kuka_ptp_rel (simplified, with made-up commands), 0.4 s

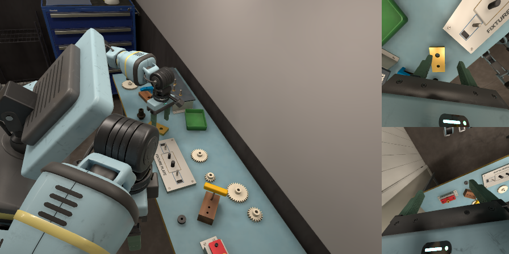R joints 4 138 69 105 -42 102 -120, 377 -210 309, 0 0 -100, 0 100 0, 110. L joints 148 59 -108 107 -76 91 -6, 489 321 84, 0 -1 -100, -79 -61 1, 62. Torso joints 331. Base. Camera 390 -459 777, 22 71 -67, 98 -19 11

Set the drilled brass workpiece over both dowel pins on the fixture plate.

R: PTP_REL {A1 -0.11, A2 -0.07, A3 -0.07, A4 0.20, A5 -0.07, A6 -0.16, A7 0.04}
L: PTP_REL {A1 -1.96, A2 4.86, A3 -3.48, A4 1.13, A5 -3.77, A6 -3.39, A7 7.55}
SET_torso({t1 1.3})
